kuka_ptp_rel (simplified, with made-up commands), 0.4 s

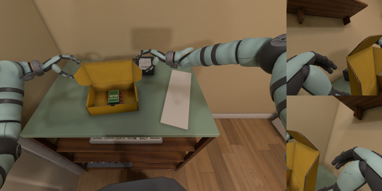R joints 97 50 -116 72 43 42 71, 621 -74 186, 1 76 -65, 72 45 53, 56, tips 13 5 105, 18 73 106, 3 74 105. L joints 46 32 8 64 121 -88 -6, 614 235 186, 3 -76 -65, -73 43 -53, 56, tips 13 -5 105, 18 -74 106, 3 -74 105. Torso joints 278. Base. Camera 123 -10 542, 64 -9 -76, -12 -99 1

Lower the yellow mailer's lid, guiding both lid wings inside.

R: PTP_REL {A1 -0.17, A2 -0.82, A3 0.19, A4 -0.85, A5 -0.26, A6 0.33, A7 0.30}
R: GRIP(55.9)
L: PTP_REL {A1 -0.11, A2 -0.09, A3 -0.24, A4 0.57, A5 -0.38, A6 0.34, A7 0.42}
L: GRIP(56.0)
